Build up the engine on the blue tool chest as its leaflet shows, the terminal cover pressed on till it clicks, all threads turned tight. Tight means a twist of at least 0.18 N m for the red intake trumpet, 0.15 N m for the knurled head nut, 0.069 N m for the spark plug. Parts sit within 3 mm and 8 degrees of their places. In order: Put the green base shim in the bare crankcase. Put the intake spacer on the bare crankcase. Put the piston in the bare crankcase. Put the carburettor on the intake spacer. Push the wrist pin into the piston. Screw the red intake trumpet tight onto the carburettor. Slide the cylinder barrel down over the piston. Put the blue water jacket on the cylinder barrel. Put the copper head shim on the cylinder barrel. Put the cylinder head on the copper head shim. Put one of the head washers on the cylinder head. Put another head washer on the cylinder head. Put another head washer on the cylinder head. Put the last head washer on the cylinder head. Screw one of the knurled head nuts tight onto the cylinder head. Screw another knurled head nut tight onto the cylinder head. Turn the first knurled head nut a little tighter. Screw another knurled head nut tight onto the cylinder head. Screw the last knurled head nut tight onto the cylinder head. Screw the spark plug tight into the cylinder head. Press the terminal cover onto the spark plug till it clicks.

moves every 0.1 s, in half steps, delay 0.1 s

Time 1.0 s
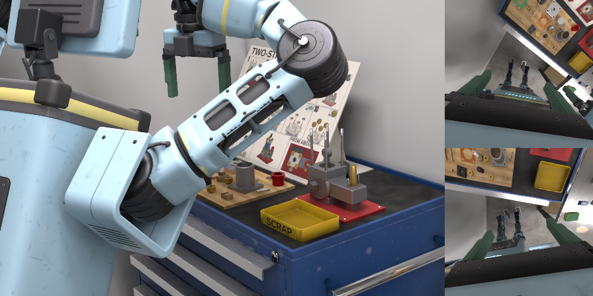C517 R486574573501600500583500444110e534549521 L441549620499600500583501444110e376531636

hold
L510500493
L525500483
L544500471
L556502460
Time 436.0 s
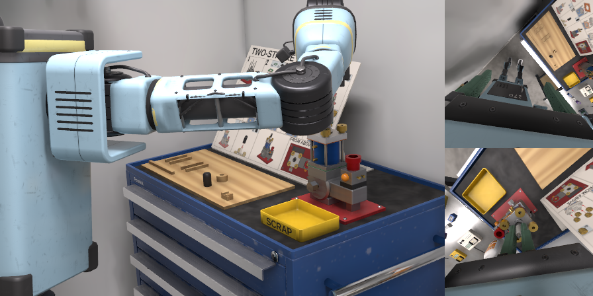C517 R550595596500600500501500600011e530565526 L425524647499600500592501462110e357495626

R501500502500612500500
R501500502500610500500
R501500502500610500500
R500500500500612500500
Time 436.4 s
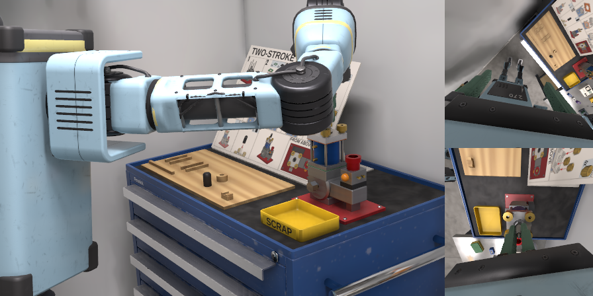C517 R550595596500600500575500566011e530565526 L425524647499600500592501462110e357495626

R500500500500604500500
R500500500500564500500
R501500502500522500500
hold
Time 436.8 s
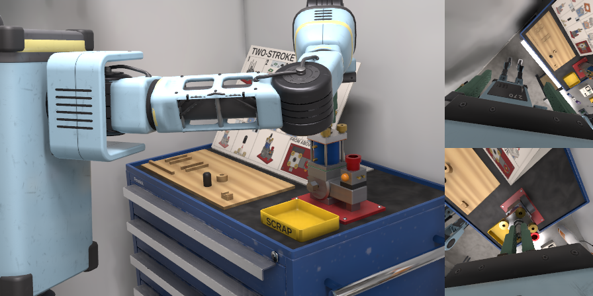C517 R550595596500600500599500513011e530565526 L425524648499600500592501462110e356495626

hold
R500500500500500500510
R500500500500500500507
hold
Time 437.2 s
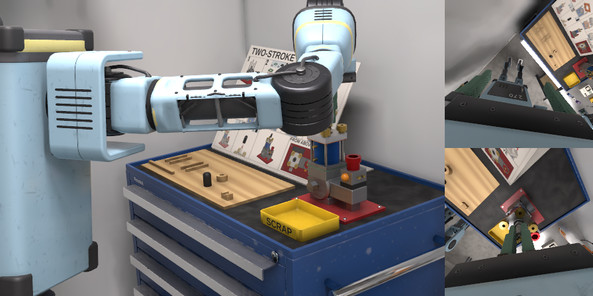C517 R550595596500600500599500512017e530566526 L425524647499600500592501462110e357495626

hold
R500500500500492500500
R500500500500454500500
R500500500500412500500
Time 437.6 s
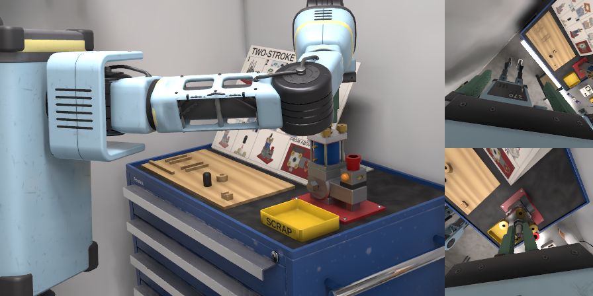C517 R550595596500600500598500519018e530566526 L425524648499600500592501462110e356495626

R500500500500392500500
R500500500500388500500
R500500500500390500500
R500500500500390500500
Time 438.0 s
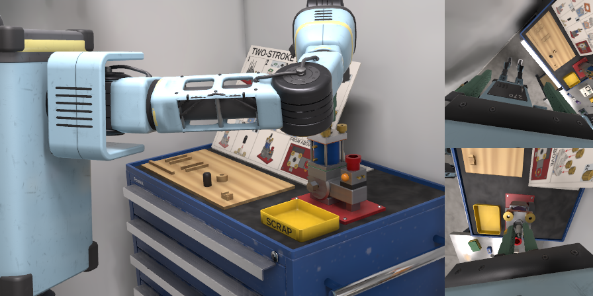C517 R550595596500600500555500583018e530566526 L425524648499600500592501462110e356495626

R500500500500388500500
R500500500500388500500
R500500500500388500500
R500500500500390500500
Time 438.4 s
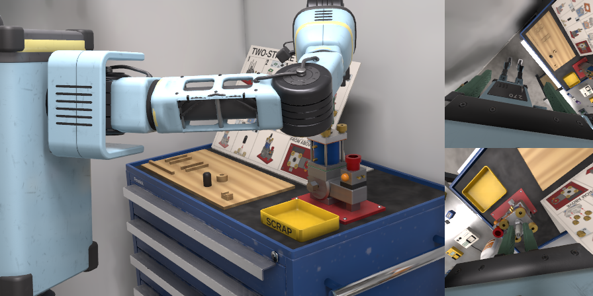C517 R550595596500600500475500597018e530566527 L425524648499600500592501462110e356495626

R500498500500390500500
R500500500500390500500
R500500500500390500500
R500500500500390500500
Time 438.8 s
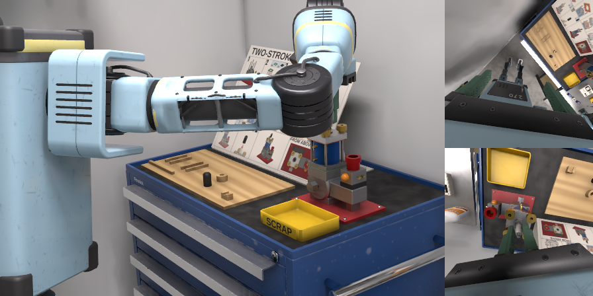C517 R550595596500600500412500547018e530566527 L425524648499600500592501462110e356495626

R500500500500388500500e499492494
R500500500500388500500
R502498499500390500500
R500500500500390500500
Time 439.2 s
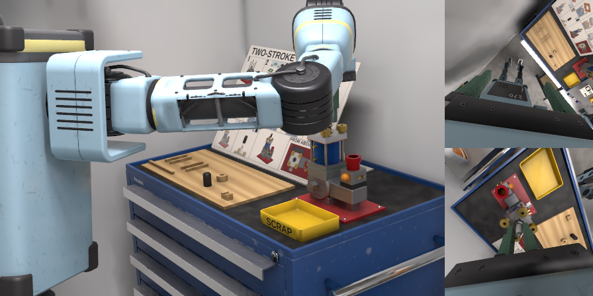C517 R550595596501600500406500465018e530565526 L425524648499600500592501462110e357495626

R500500500501390502500
R500500500500388500500
R500500500500390500500
R500500500500390500500
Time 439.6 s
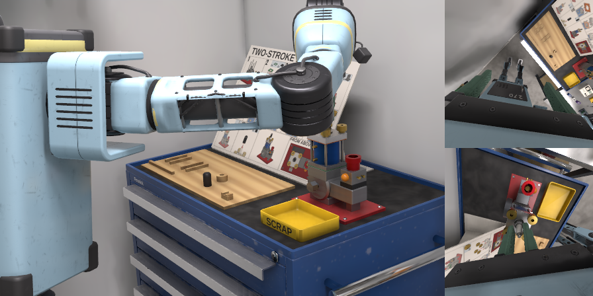C517 R550595596501600500462500407018e530566526 L426524648499600500592501462110e357495626

R500500500500388500500
R500500500500388500500
R500500500500388500500
R500500500500398500500
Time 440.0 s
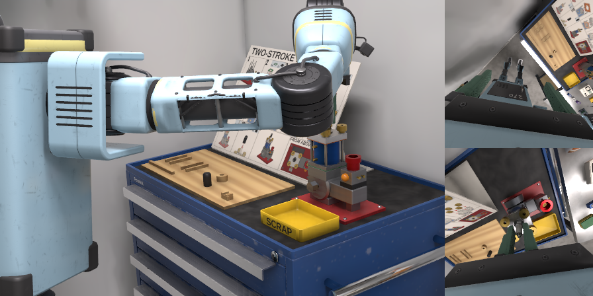C517 R550595596500600500544500410018e530566526 L425524648499600500592501462110e356495626

R500500500500436500500
R500500500500478500500
hold
hold
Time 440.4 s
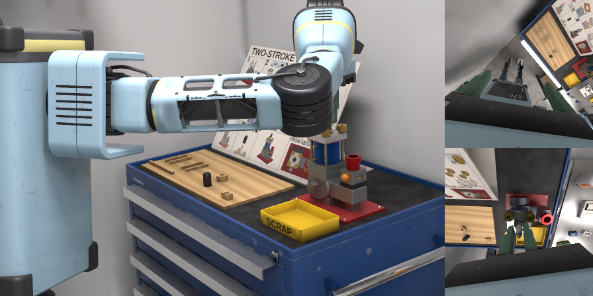C517 R550595596500600501575500433018e530566526 L425524648499600500592501462110e357495626

R500500500500500500482
hold
hold
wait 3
R500500500500508500500
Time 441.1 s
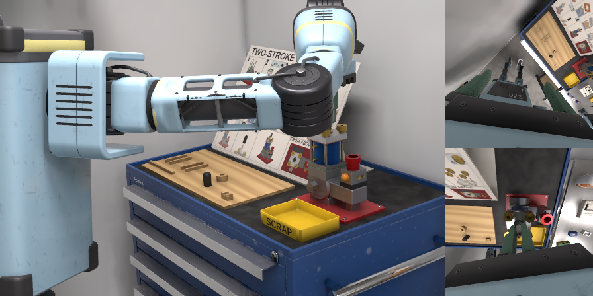C517 R550595596500600501575500433011e530566526 L426524647499600500592501462110e357495626

R500500500500546500500
R500500500500588500500
R500500500500606500500
R500500500500610500500
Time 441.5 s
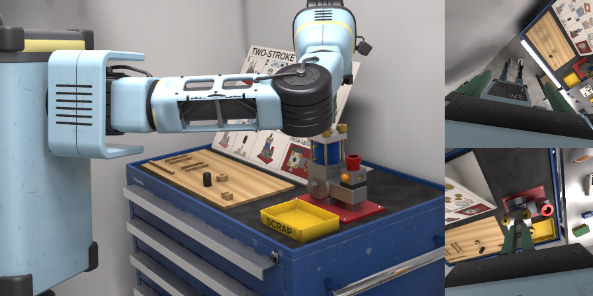C517 R550595596500600500539500408011e530566526 L425524648499600500592501462110e357495626

R500500500500610500500
R498500501500610500500
R498500501500612500500e500494500
R498500501500612500500
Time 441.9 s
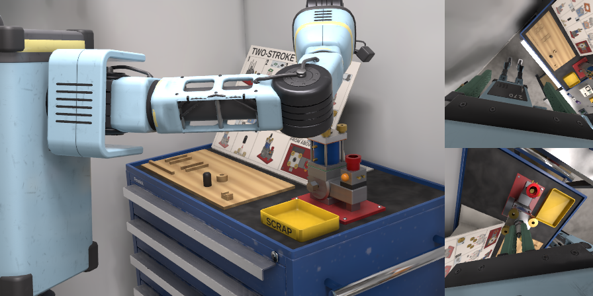C517 R550595596501600500458500409011e530566526 L426524647499600500592501462110e356495626

R499500503500612500500
R499500503501612502500
R499500503500610500500
R501500502500610500500
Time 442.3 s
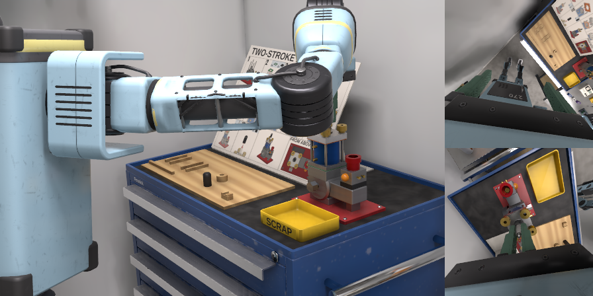C517 R550595596500600500404500471011e530566526 L425524647499600500592501462110e357495626

R501500502502610499500
R501500502502612499500
R501500502502612499500
R501500502500610500500
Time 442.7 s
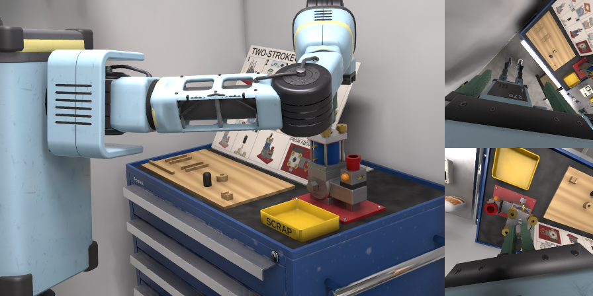C517 R550595596500600500414500551011e530566526 L425524647499600500592501462110e356495626

R501500502500610500500
R501500502502612499500
R501500502502612499500
R501500502500610500500
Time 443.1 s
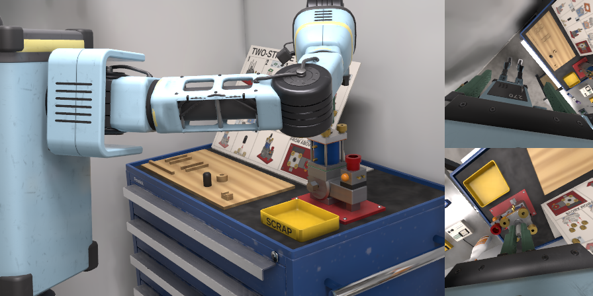C517 R550595596500600500480500598011e530566527 L425524647499600500592501462110e356495626

R501500502500610500500e500494496
R501500502500612500500
R501500502500612500500
R501500502500612500500
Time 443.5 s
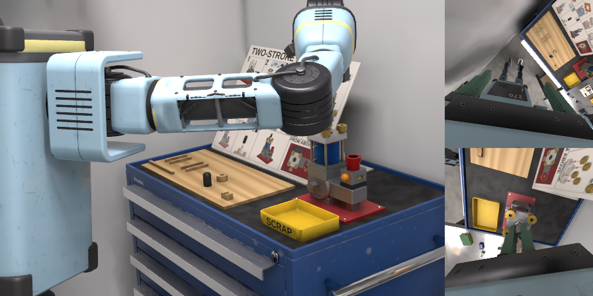C517 R550595596500600500559500580011e530566526 L425524648499600500592501462110e357495627

R500500500500610500500
R500500500500602500500
R500500500500566500500
hold
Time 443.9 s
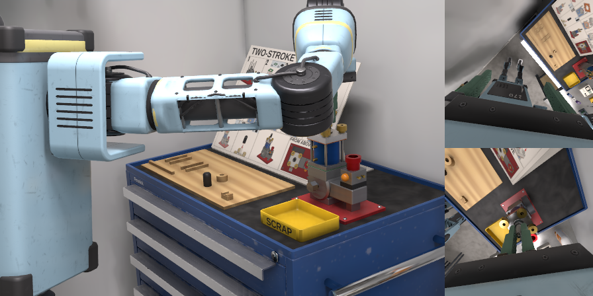C517 R550595596500600500599500517011e530566526 L426524648499600500592501462110e357495626

hold
hold
R500500500500500500510
R500500500500500500507
hold
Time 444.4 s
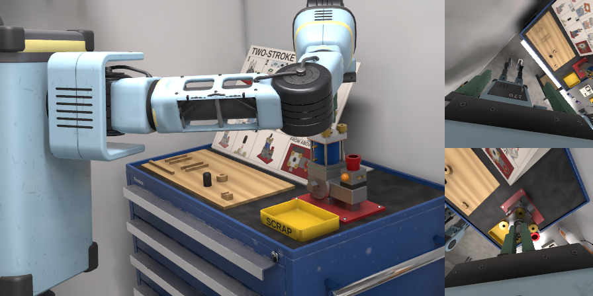C517 R550595596500600500599500513011e530566526 L425524648499600500592501462110e357495626

hold
R500500500500476500500
R500500500500432500500
R500500500500400500500
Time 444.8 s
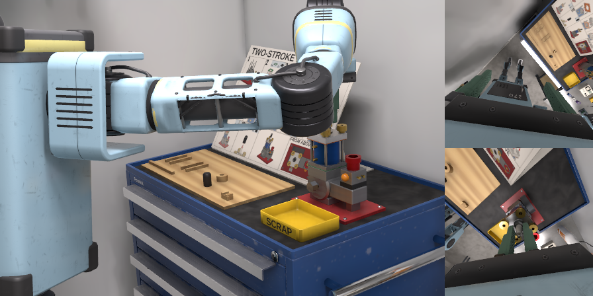C517 R550595596500600500598500519018e530566526 L425524648499600500592501462110e357495626

R500500500499390498500
R500500500499388498500
R500500500500390500500
R500500500500388500500
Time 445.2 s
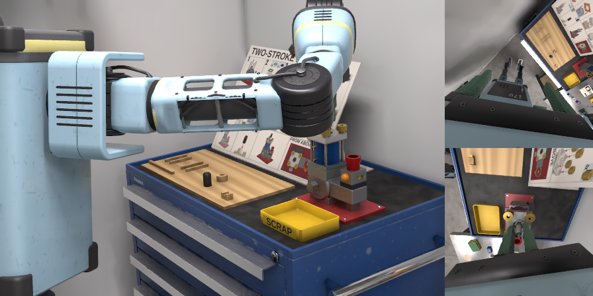C517 R550595596501600500556500583018e530566526 L425524648499600500592501462110e357495626

R500500500500388500500
R500500500500388500500
R500500500500390500500
R500500500500390500500e500494500
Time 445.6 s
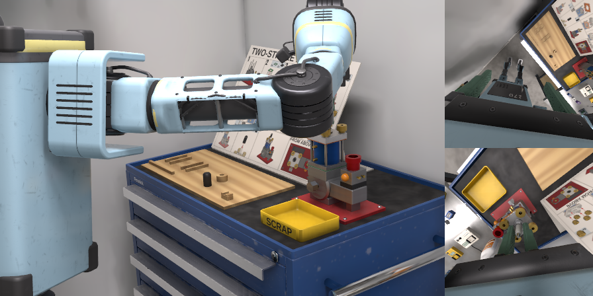C517 R550595596500600500475500597018e530566527 L425524648499600500592501462110e357495626

R500500500500388500500
R502500499500390500500
R500502500500390500500
R500500500500388500500
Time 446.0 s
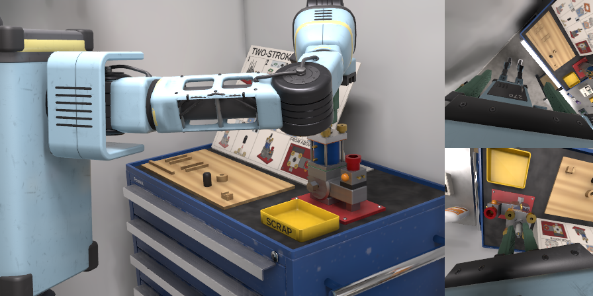C517 R550595596500600500412500547018e530566526 L425524648499600500592501462110e356495626

R500500500500388500500
R500500500500390500500
R500500500500390500500
R500500500500388500500
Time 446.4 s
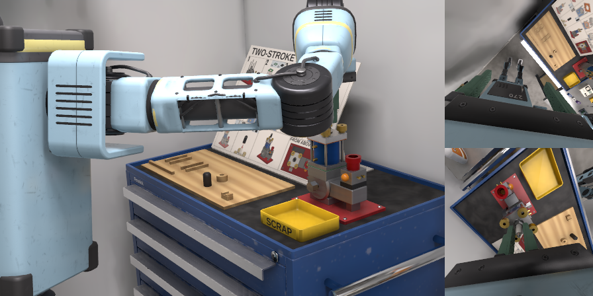C517 R550595596500600500406500466018e530566527 L425524648499600500592501462110e356495626

R500500500500390500500
R500500500500390500500
R500500500500388500500
R500500500500388500500
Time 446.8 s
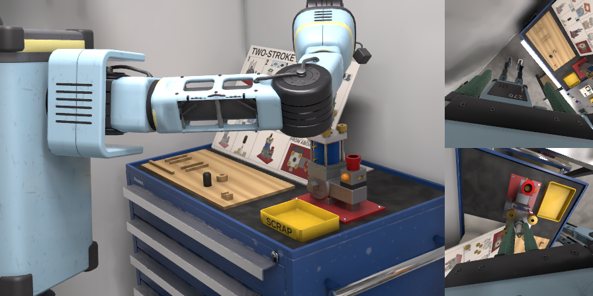C517 R550595596500600500462500408018e530566527 L425524648499600500592501462110e357495626

R500500500500390500500e500496500
R500500500500390500500
R500498500500388500500
R500500500500414500500
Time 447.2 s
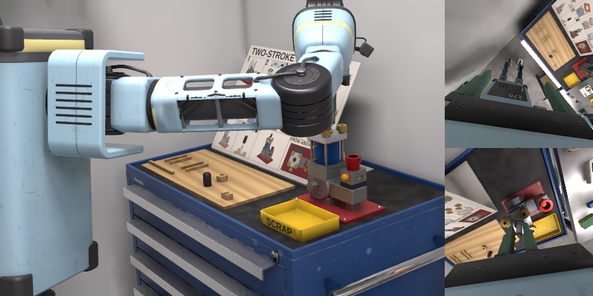C517 R550595596500600500543500410018e530566526 L425524647499600500592501462110e356495626

R500500500500458500500
hold
hold
R500500500500500500482
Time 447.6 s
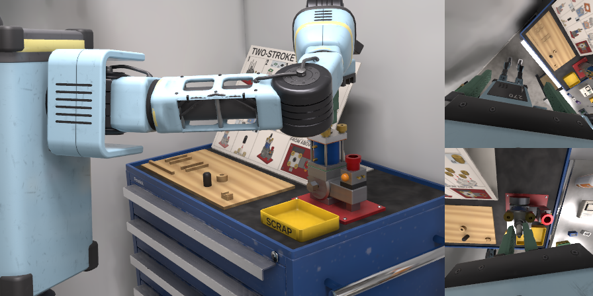C517 R550595596500600500575500434018e530566526 L425524648499600500592501462110e356495626

hold
hold
hold
R500500500500508500500
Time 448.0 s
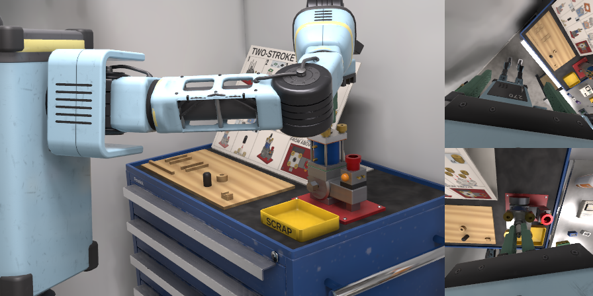C517 R550595596500600500575500434011e530566526 L426524647499600500592501462110e356495626

R500500500500548500500
R500500500500588500500
R500502500500606500500
R500502500500610500500
